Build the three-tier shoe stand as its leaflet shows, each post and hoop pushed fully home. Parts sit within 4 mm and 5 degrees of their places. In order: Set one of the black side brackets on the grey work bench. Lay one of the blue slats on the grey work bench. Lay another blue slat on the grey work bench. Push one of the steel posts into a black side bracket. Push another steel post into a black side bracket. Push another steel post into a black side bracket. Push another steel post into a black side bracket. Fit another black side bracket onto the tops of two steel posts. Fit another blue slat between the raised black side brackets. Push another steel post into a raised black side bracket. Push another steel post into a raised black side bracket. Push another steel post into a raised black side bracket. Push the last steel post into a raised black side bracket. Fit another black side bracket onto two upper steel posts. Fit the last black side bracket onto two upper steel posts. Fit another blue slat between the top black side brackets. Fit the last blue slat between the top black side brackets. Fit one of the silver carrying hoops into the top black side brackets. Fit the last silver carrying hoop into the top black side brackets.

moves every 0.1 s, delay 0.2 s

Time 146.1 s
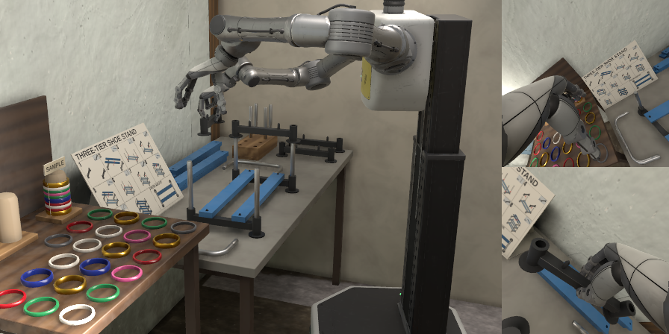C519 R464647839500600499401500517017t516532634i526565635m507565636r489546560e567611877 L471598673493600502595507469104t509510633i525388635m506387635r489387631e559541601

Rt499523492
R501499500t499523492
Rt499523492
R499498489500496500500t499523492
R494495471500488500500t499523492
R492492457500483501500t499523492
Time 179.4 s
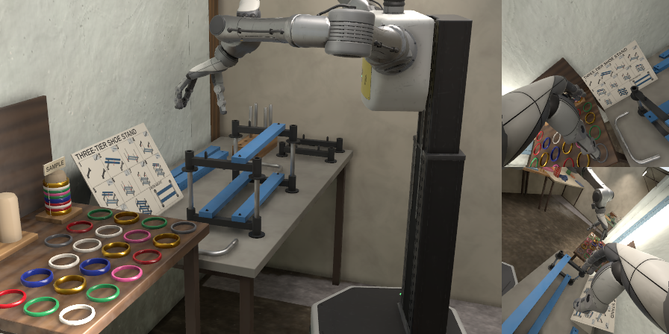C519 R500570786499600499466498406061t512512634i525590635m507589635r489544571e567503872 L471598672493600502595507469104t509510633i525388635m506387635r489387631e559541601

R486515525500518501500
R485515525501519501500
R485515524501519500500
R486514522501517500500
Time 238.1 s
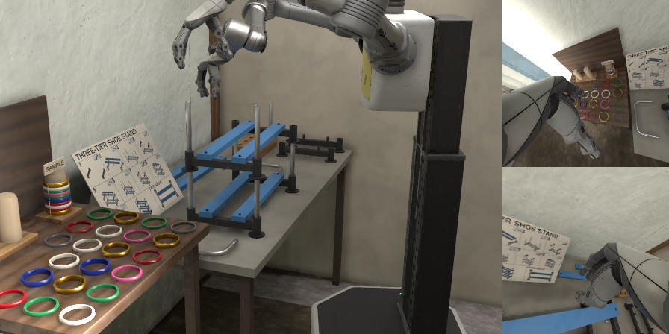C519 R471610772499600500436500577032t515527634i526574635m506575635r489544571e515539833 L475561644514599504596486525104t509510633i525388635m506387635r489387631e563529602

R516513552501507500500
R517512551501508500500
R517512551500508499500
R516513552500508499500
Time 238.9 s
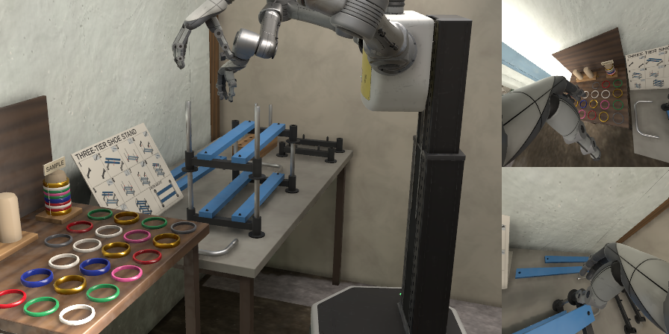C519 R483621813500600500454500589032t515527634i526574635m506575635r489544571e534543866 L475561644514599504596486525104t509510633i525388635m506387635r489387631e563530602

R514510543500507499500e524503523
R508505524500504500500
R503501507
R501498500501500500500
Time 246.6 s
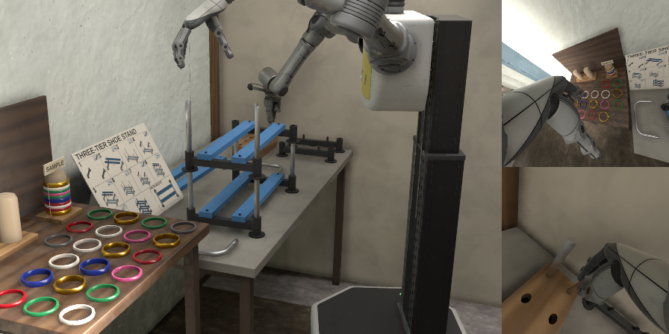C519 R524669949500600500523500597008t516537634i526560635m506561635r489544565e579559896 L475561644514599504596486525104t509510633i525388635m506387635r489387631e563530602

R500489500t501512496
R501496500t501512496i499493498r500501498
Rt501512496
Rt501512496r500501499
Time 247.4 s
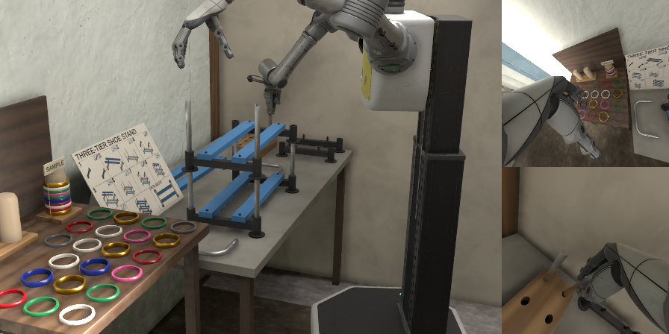C519 R524664948500600500523500597007t516537634i526560635m507561635r489546561e582555897 L475561644514599503596486525104t509510633i525388635m506387635r489387631e563530602

R485489456500486500500t500511497
R484489452500483500500t501513496i499494497m499493497e501489499
R484490452500482500500t501515495i499493497m499492496e500491499
R484490455499481500500t501515495
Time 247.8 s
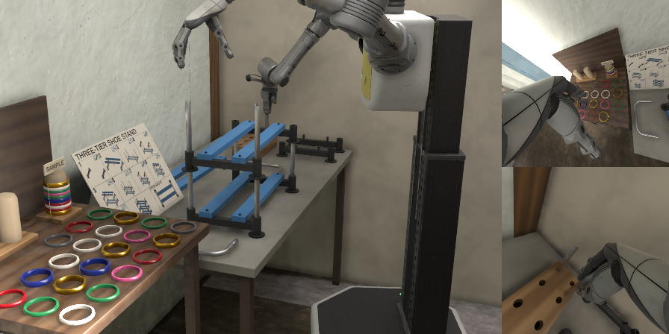C519 R518660933500600501506499600008t516537634i525560635m507561636r489546561e584551897 L475561644514599504596486525104t509510633i525388635m506387635r489387631e563530602

R486491458499481500500t501515495
R487491460499481500500t501515495
R488490462499481500500t501515495
R488489463499481500500t501515495
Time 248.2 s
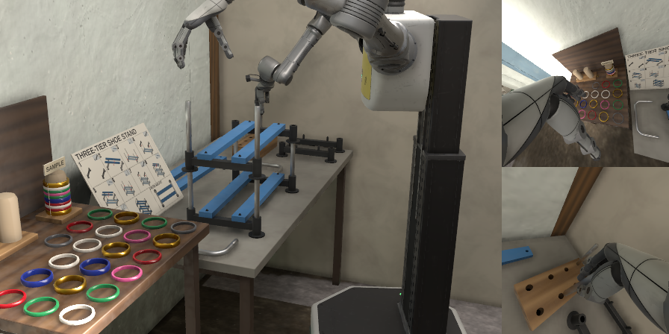C519 R511656914500600501479499598007t516537634i526560635m506560635r489546561e586549897 L475561644514599504596486525104t509510633i525388635m506387635r489387631e563530602

R489489464499481500500t501515495
R490488465499481500500t500515495
R491487466499481500500t500515495
R492486466499481500500t500515495e500494499
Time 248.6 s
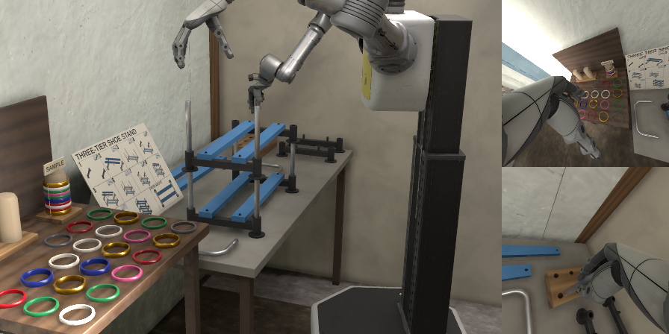C519 R506651896501600501449500586007t516537634i526560635m506560635r489546561e587547897 L475561644514599504596486525104t509510633i525388635m506387635r489387631e563530602

R492486466499481500500t500515495e499493499
R492485467500481500500t500515495e499495499
R492485468500481500500t500515495e498496499
R493484468499481500500t500515495
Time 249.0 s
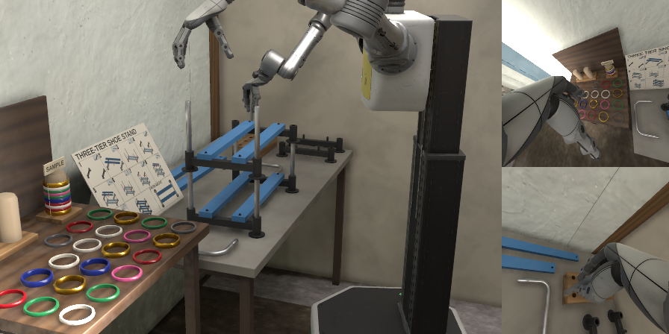C519 R502646883501600500429500571007t516537634i526560635m506560635r489546561e587545897 L475561644514599504596486525104t509510633i525388635m506387635r489387631e563530602

R493483467499481500500t500515495m500492496
R493482468499481500500t500515495
R494482468499482500500t500515495
R494481467499482500500t500515495
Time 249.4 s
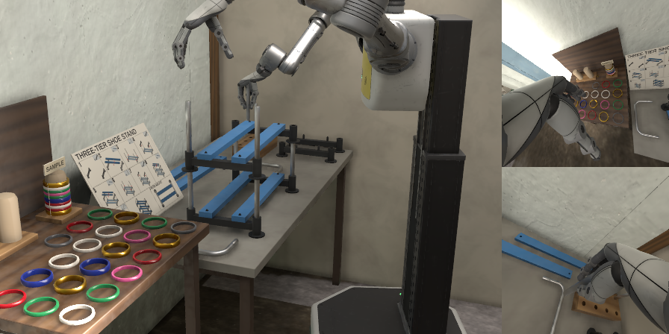C519 R499640869501600501412500548007t516537634i526560635m507560635r489546561e587543896 L475561644514599504596486525104t509510633i525388635m506387635r489387631e563529602

R494480466499481500500t500515495
R494479465499481500500t500515495
R493477465500481500500t500515495
R493476462500481500500t500515495e487490495
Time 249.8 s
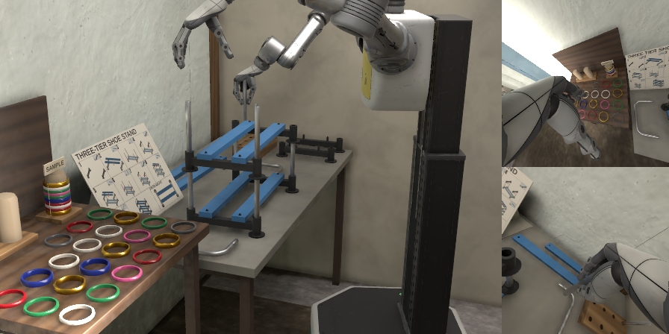C519 R496632855501600500402501522007t516537634i526560635m507560635r489546561e586541896 L475561644514599504596486525104t509510633i525388635m506387635r489387631e563529602

R493477460499481500500t500515495
R492476458499482500500t500515495
R492477458499484500500t500515495
R493481461500486500500t500515495
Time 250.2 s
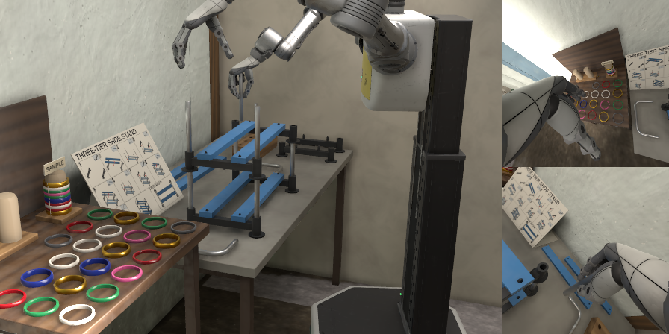C519 R492622839501600501400501494007t516537634i526560635m507560635r489546561e580537893 L475561644514599504596486525104t509510633i525388635m506387635r489387631e563530602

R495486466500489500500t500515495
R496493475499492500500t500515495
R498500483499495500500t500515495
R499502491t500515495
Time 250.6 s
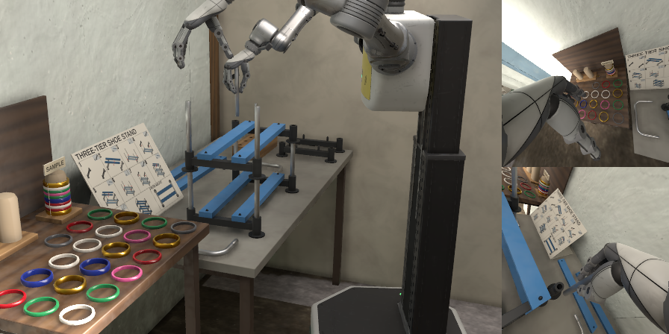C519 R489615823501600501403501475007t516537634i526560635m507560635r489546561e571536890 L475561644514599504596486525104t509510633i525388635m506387635r489387631e563530602

Rt500515495
R501500500t500515495
Rt500515495
Rt500515495
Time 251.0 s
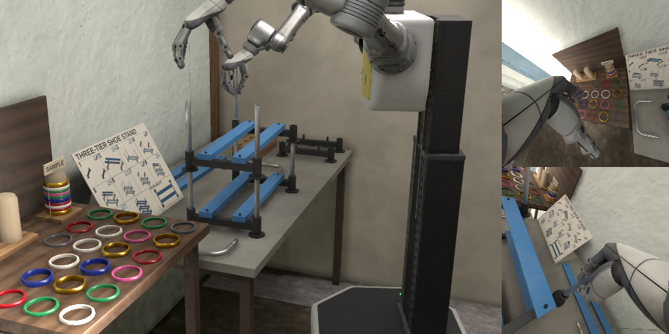C519 R488616819501600500404501472007t516537634i526560635m507560635r489546561e569536889 L475561644514599504596486525104t509510633i525388635m506387635r489387631e563530602

Rt500515495
Rt500515495
Rt500515495
Rt500515495
R502500501t500515495
Rt500515495
R501499501t500515495
Rt500515495
Rt500515495
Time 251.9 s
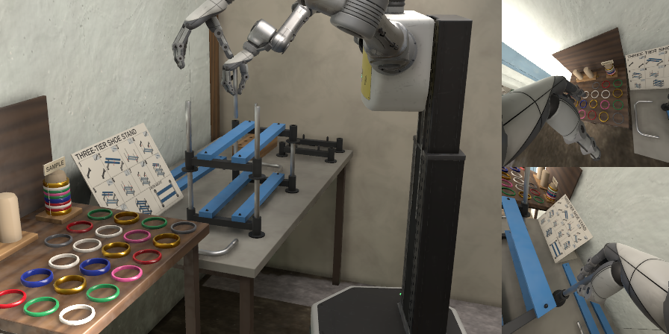C519 R489616819501600500404501472007t516537634i526560635m507560635r489546561e569536890 L475561644514599504596486525104t509510633i525388635m506387635r489387631e563530602

R501501501t500515495
R500503502t500515495e496499498
R500504502t500515495
R501503501t500515495
Rt500515495
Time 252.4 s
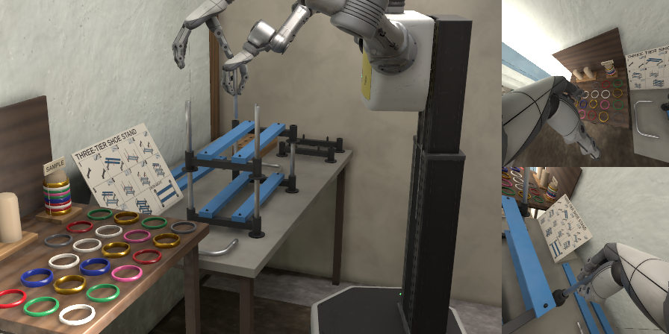C519 R488617820501600500404501472007t516537634i526560635m507560635r489546561e569536889 L475561644514599504596486525104t509510633i525388635m506387635r489387631e563529602

Rt500515495
R501499500t500515495
Rt500515495
Rt500515495
Rt500515495
R501501500t500515495
R500502500t500515495
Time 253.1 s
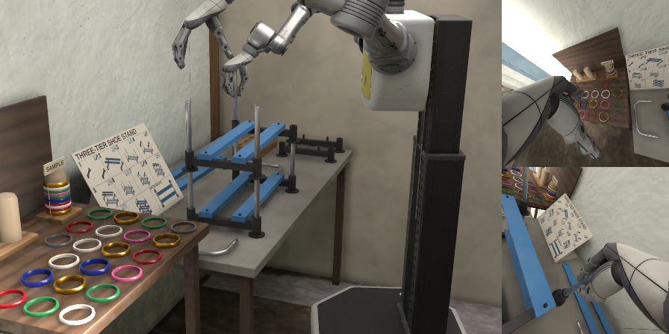C519 R488618820501600500404501472007t516537634i526560635m507560635r489546561e569536889 L475561644514599504596486525104t509510633i525388635m506387635r489387631e563529602

R500502500t500515495
R501502500t500515495m499491496
R502503501t500515495
R501502501t500515495
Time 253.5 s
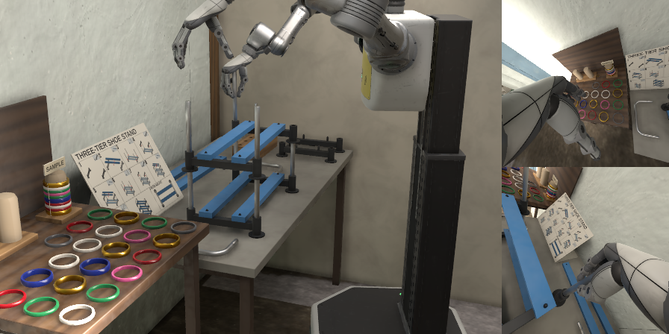C519 R488620820501600500404501472007t516537634i526560635m506560635r489546561e568537889 L475561644514599504596486525104t509510633i525388635m506387635r489387631e563529602

Rt500515495
R501500500t500515495
Rt500515495
Rt500515495
R502501500t500515495
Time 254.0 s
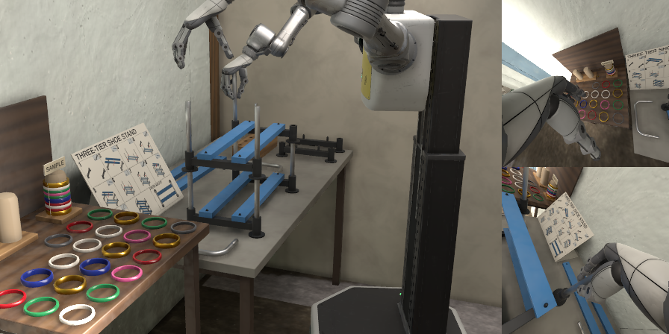C519 R488620820501600500404501472007t516537634i526560635m506560635r489546561e568538889 L475561644514599504596486525104t509510633i525388635m506387635r489387631e563529602

R502505500t499515495
R502508499t499515495
R502508499t499515495
R502508499t499515495
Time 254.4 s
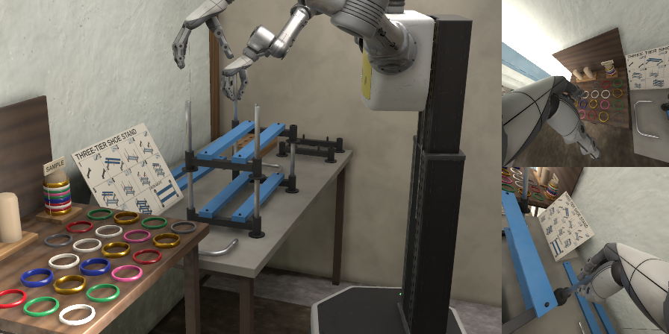C519 R488622820501600500404501472007t516537634i526560635m506560635r489546561e567539889 L475561644514599504596486525104t509510633i525388635m506387635r489387631e563529602

R502509499t499515495
R502506499t499515495
Rt499515495
Rt499515495
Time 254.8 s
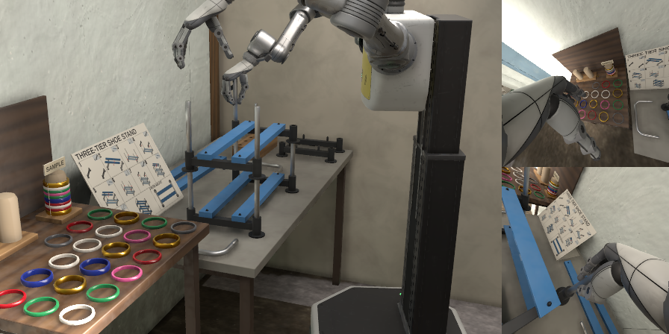C519 R488626819501600500404501472007t516537634i526560635m506560635r489546561e566541890 L475561644514599504596486525104t509510633i525388635m506387635r489387631e563529602

Rt499515495
Rt499515495
R501501500t499507498i499497499m500496498
Rt500499500i500499500m500499500
Ri500501500m500501500
hold
R501500501t500500499i500502500m500501500
Rt500499500m500501500
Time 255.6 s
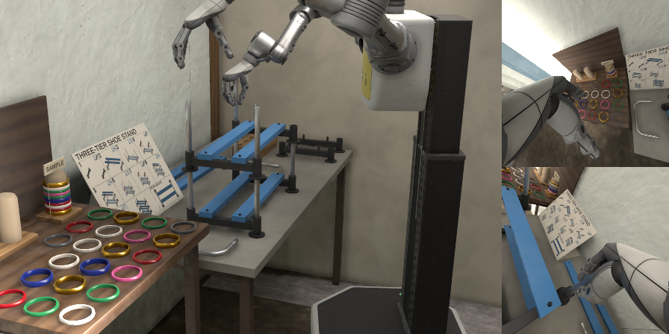C519 R489626819501600500404501472011t516535634i526561635m506562635r489546561e566542889 L475561644514599504596486525104t509510633i525388635m506387635r489387631e563529602

Rt499496500i500506500m500506500r500500501
Rt499491500i500510500m500513499r500498505
Rt499493500i500510500r500497507
Rm501506500r500498507
Rt500500501r500499505
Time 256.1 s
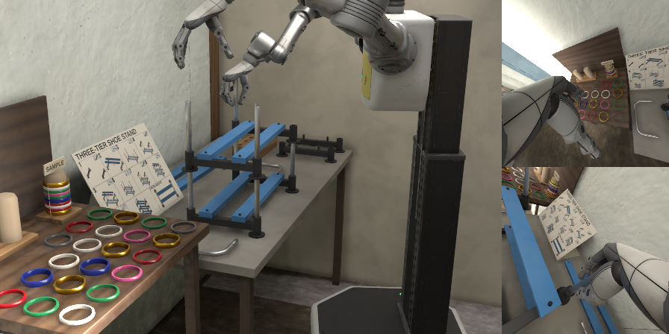C519 R489626819501600500404501472025t515529634i526569635m506571635r489545564e566542890 L475561644514599504596486525104t509510633i525388635m506387635r489387631e563529602

Rr500500503
Ri499500500m500499500r500500502
Rt500501500
Rr500500501
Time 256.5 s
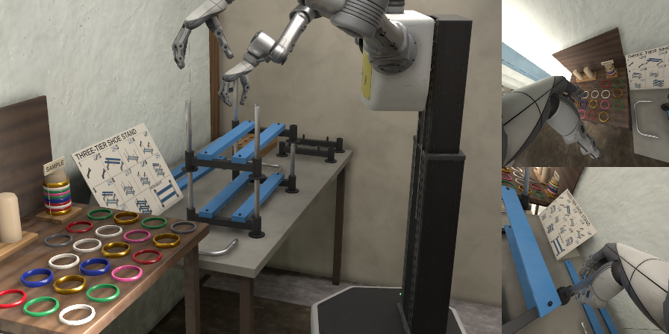C519 R489626819501600500404501472029t515528634i525573635m507573635r489543571e566542890 L475561644514599504596486525104t509510633i525388635m506387635r489387631e563529602

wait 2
R501487500
R501474500
R502467500
R502466500t500499499i500502500m500502500
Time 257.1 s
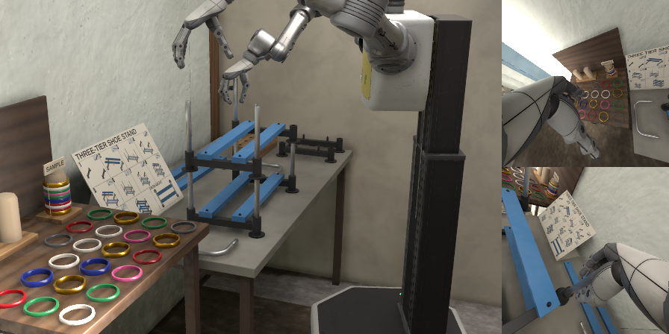C519 R489619819501600500404501472029t515528634i525573635m507573635r489543571e568539890 L475561644514599504596486525104t509510633i525388635m506387635r489387631e563529602

R501466500e506479496
R500466501t500499500
R501467504
R501471509500501499500
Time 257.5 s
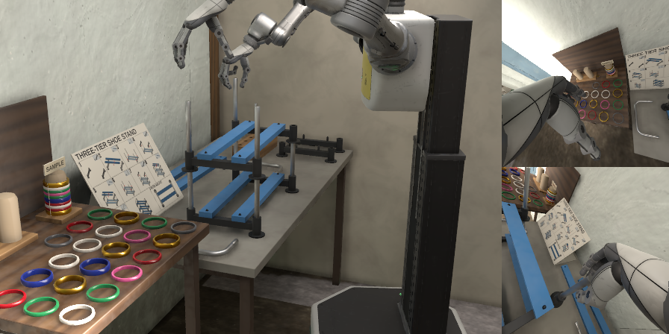C519 R489607819501600500404501472032t515527634i525575635m507575635r489543571e572531889 L475561644514599504596486525104t509510633i525388635m506387635r489387631e563530602

R501487524501505500500
R501503537501508500500
R501514547500511500500
R501518551500512500500
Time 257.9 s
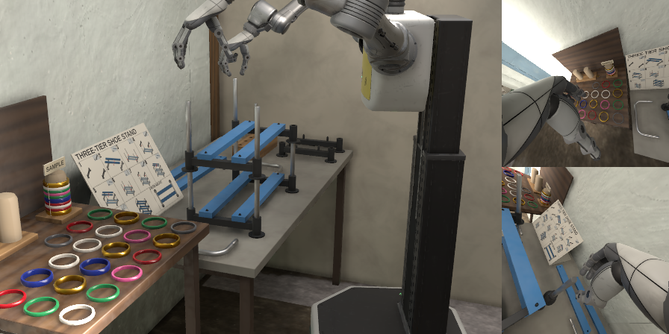C519 R489601828501600501402501478032t515527634i525575635m507575635r489543571e579529891 L475561644514599504596486525104t509510633i525388635m506387635r489387631e563530602

R502520552500514500500
R502520550500516500500
R501521550501517501500
R501521550501518501500e506504502
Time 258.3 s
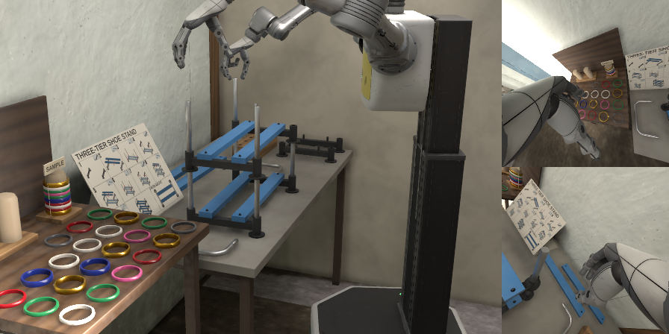C519 R489609850502600499400502499032t515527634i525575635m507575635r489543571e588533894 L475561644514599504596486525104t509510633i525388635m506387635r489387631e563530602

R502520549501519500500
R503519548501519500500
R505519548501519501500
R506518547501519501500
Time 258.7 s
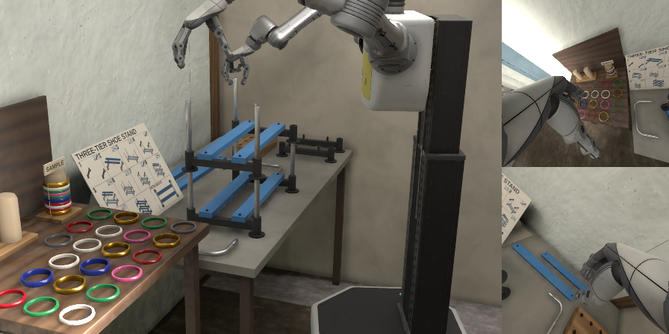C519 R489619874501600500404502529032t515527634i525575635m507575635r489543571e591535895 L475561644514599504596486525104t509510633i525388635m506387635r489387631e563530602

R506517547500519500500
R507517546500519500500
R508517546501519501500
R509516546501519501500
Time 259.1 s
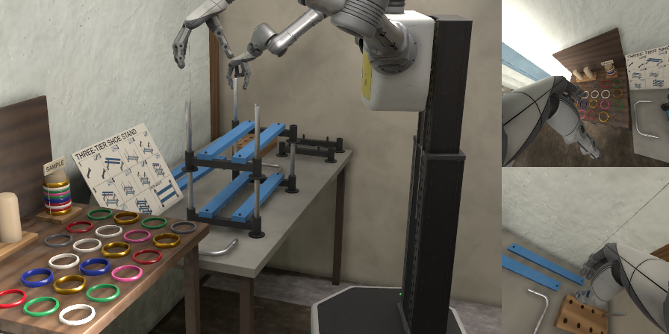C519 R491627894501600499416501555032t515527634i525575635m507575635r489543571e592537896 L475561644514599504596486525104t509510633i525388635m506387635r489387631e563530602

R510516547501519500500
R512515548501519500500e492505500
R514515549501518500500e492505500
R514514549501518501500e491506500
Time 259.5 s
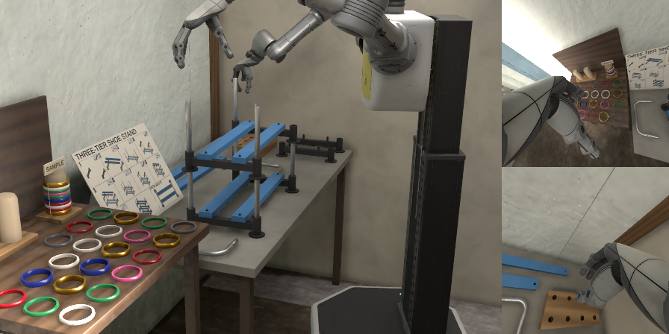C519 R496634915501600499435501576032t515527634i525575635m507575635r489543571e591540896 L475561644514599504596486525104t509510633i525388635m506387635r489387631e563530602

R515514549501517501500e490507500
R516514548501516500500
R516514547501515500500
R515515545501513500500
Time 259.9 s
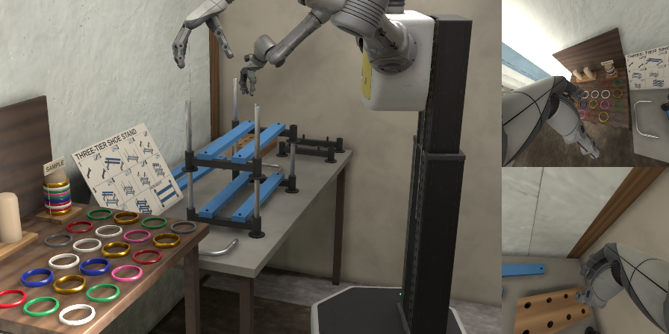C519 R501640934500600499453501588032t515527634i525575635m507575635r489543571e588542896 L475561644514599504596486525104t509510633i525388635m506387635r489387631e563529602

R513514539501511500500
R511513532501508500500
R508512522501505500500
R505510514501504500500
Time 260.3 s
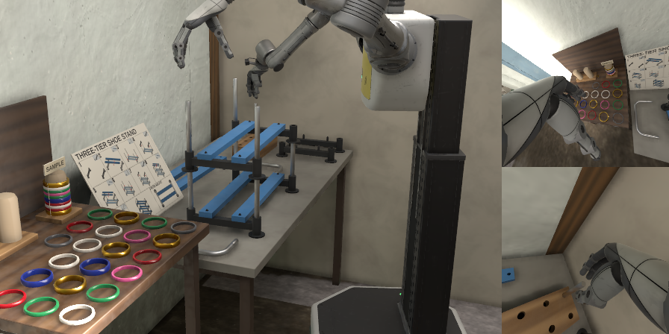C519 R506647952500600499468501595032t515527634i525575635m507575635r489543571e584547896 L475561644514599504596486525104t509510633i525388635m506387635r489387631e563529602

R503506507
hold
hold
hold
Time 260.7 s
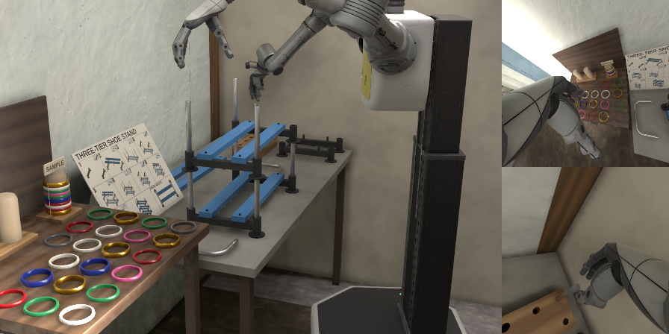C519 R508650956500600500472500596032t515527634i525575635m507575635r489543571e582550896 L475561644514599504596486525104t509510633i525388635m506387635r489387631e563529602

hold
hold
R500498498
hold
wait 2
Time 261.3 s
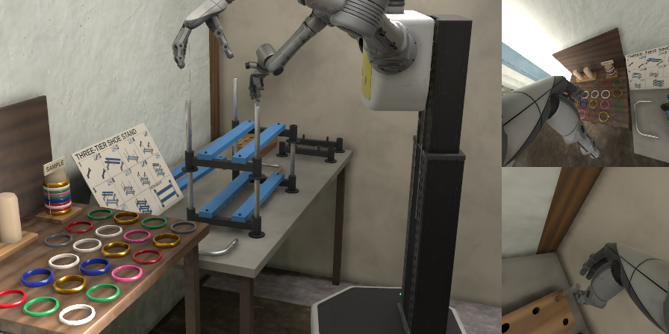C519 R507650956500600500472500596032t515527634i525575635m507575635r489543571e582550896 L475561644514599504596486525104t509510633i525388635m506387635r489387631e563529602

R501509499
R501520499500500501500e488511498
R501528499
R500531499
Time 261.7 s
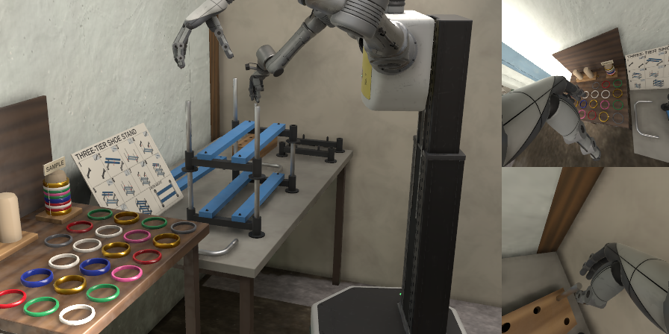C519 R507656955500600500472500596032t515527634i525575635m507575635r489543571e580552896 L475561644514599504596486525104t509510633i525388635m506387635r489387631e563529602

R501533499
R501532499
R502529499
R501524499
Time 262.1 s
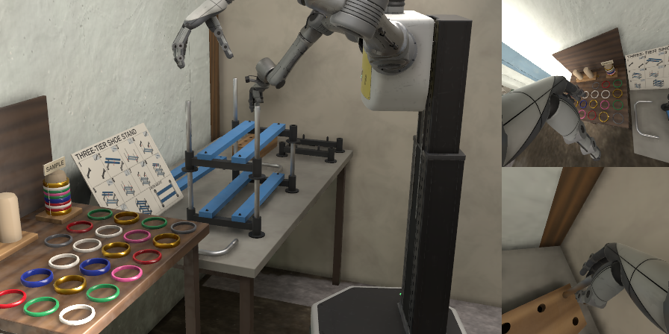C519 R507669955500600500472500596032t515527634i525575635m507575635r489543571e575561895 L475561644514599504596486525104t509510633i525388635m506387635r489387631e563529602

R501519499
R501514499
R501506499
hold
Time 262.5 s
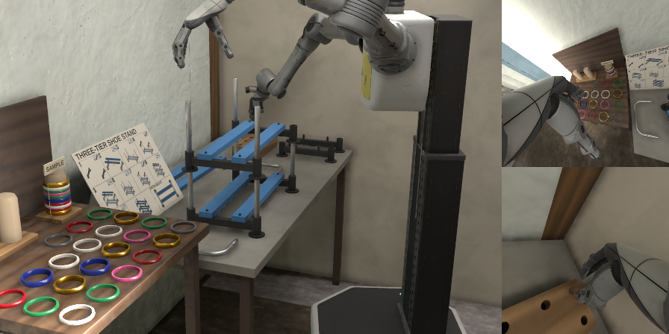C519 R507678955500600500472500596032t515527634i525575635m507575635r489543571e572569894 L475561644514599504596486525104t509510633i525388635m506387635r489387631e563529602

R501499499
R501499499t500502500m500499500
Rt501505500i500496500m500496500
Rm500496500
Rt501504500i500496500m500496500
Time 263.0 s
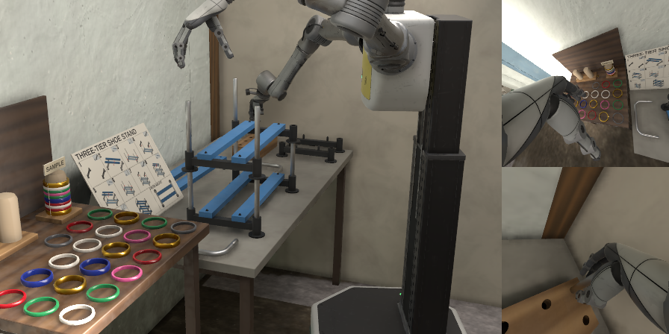C519 R507678955500600500472500596029t515529634i525574635m507574635r489543571e572570894 L475561644514599504596486525104t509510633i525388635m506387635r489387631e563529602

Rt501504500i500496500m500496500
Ri500496500m500496500
Rt501503500i500496500m500495500
Rt501503500i500496500m500495500
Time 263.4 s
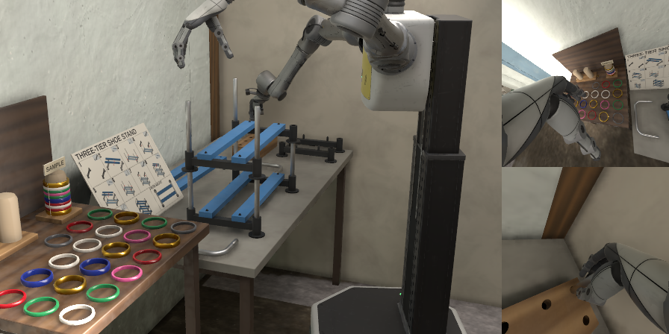C519 R507678955500600500472500596018t516534634i525568635m507568635r489543571e572570894 L475561644514599504596486525104t509510633i525388635m506387635r489387631e563529602

Rt501504500i500496500m500495500
Rt500499500i500496500m500495500
Ri500496500m501500500
Ri500496500m500501500
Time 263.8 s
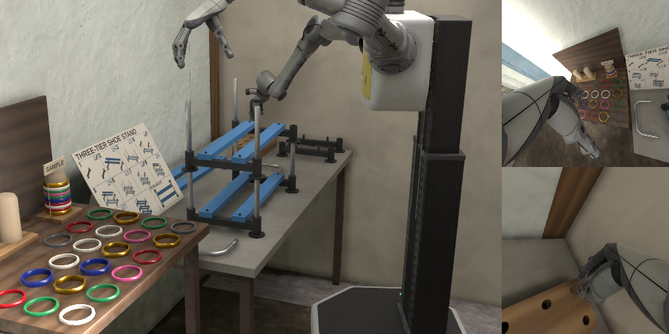C519 R507678955500600500472500596012t516536634i525564635m507564636r489543571e572569894 L475561644514599504596486525104t509510633i525388635m506387635r489387631e563529602

Ri500495500
Ri500495500
Ri500495500
Rt500505499i500499499m500497499
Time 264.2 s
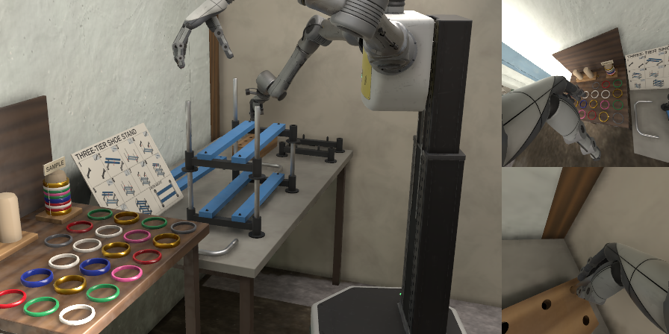C519 R507678955500600500472500596012t516534634i526559636m507564636r489543571e572570894 L475561644514599504596486525104t509510633i525388635m506387635r489387631e563529602

Rt501509498i499498498m500495498r500500497
Rt501509498
R501497499t501509498i499497499m500495498r500500497
R501490499t501510498i499496499m499494498r500500497
